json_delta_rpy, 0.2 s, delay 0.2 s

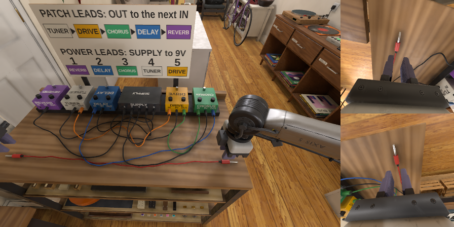R 514 -105 81, 0 0 -100, -98 -21 0, 20. L 364 616 81, 0 0 -100, 97 23 0, 20. Base. Camera 238 19 515, 66 16 -73, 23 -97 0

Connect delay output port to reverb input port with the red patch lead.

{"right": {"position": {"x": 0.4, "y": -0.1, "z": -20.3}}, "left": {"position": {"x": 0.1, "y": -0.3, "z": -20.3}}}
